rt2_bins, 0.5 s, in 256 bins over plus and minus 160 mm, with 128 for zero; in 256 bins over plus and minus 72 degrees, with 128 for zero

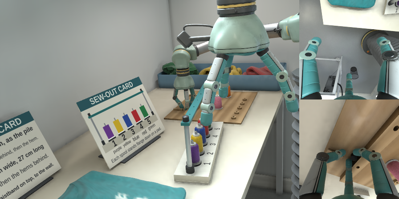R 464 -563 25, 0 0 -100, -85 53 0, 23, tips 0 -19 146, 17 10 146, -18 9 147. L 554 318 321, 0 0 -100, 0 -100 0, 142, tips 0 82 147, 71 -41 147, -71 -41 147. Camera 753 822 506, -9 -95 -29, -99 12 -11

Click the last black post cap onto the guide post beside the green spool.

0 128 128 128 128 128 128 255 128 133 126 121 125 125 134 124 125 128 128 128 128 128 128 0 128 128 128 128 128 128 128 128 128
